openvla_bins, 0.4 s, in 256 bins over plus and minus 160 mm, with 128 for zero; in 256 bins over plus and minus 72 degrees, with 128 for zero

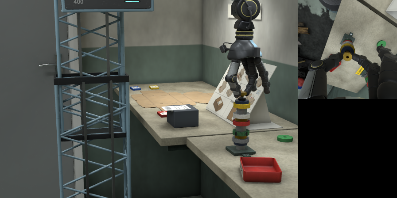R 322 -30 1548, 0 98 20, 80 -12 59, 23, tips 0 -24 175, 30 95 176, 0 22 178, -30 94 177. Base. Camera 511, -1 -98 -20

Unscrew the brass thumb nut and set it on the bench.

128 128 128 128 54 113 14 128 128 128 128 128 128 128 128 128 128 128 128 128 128 128
